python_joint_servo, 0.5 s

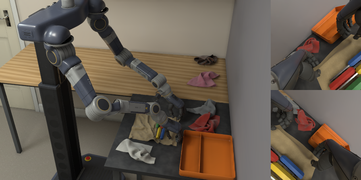R joints 21 49 -94 57 25 -34 52, 582 -46 34, 1 6 -100, 97 25 3, 20, tips 15 30 124, 21 64 125, 4 64 125, -12 65 122, -28 66 109. L joints 37 31 -75 67 13 -42 32, 564 133 34, 2 -5 -100, -99 10 -3, 16, tips 15 -31 123, 21 -61 125, 4 -63 125, -13 -65 122, -28 -66 109. Torso joints 705. Base. Camera 761 -1295 1129, -25 81 -54, 96 29 -1
right.servo_j([0.364, 0.850, -1.636, 0.990, 0.434, -0.596, 0.901])
right.gripper.move(0.020)
right.move_thumb(0.015, 0.030, 0.124)
right.move_index(0.021, 0.064, 0.125)
right.move_middle(0.004, 0.064, 0.125)
right.move_ring(-0.012, 0.065, 0.122)
right.move_little(-0.028, 0.066, 0.109)
left.servo_j([0.652, 0.541, -1.303, 1.162, 0.233, -0.724, 0.562])
left.gripper.move(0.016)
left.move_thumb(0.015, -0.031, 0.123)
left.move_index(0.021, -0.061, 0.125)
left.move_middle(0.004, -0.063, 0.125)
left.move_ring(-0.013, -0.065, 0.122)
left.move_little(-0.028, -0.066, 0.109)
torso.move(0.705)
base.move(0.000, 0.000, 0.000)

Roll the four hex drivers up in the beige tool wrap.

right.servo_j([0.360, 0.843, -1.635, 0.975, 0.430, -0.585, 0.901])
right.gripper.move(0.019)
right.move_ring(-0.012, 0.064, 0.122)
right.move_little(-0.028, 0.067, 0.109)
left.servo_j([0.641, 0.543, -1.299, 1.143, 0.234, -0.710, 0.565])
left.gripper.move(0.019)
left.move_thumb(0.015, -0.030, 0.124)
left.move_index(0.021, -0.064, 0.126)
left.move_middle(0.004, -0.064, 0.125)
left.move_ring(-0.013, -0.064, 0.122)
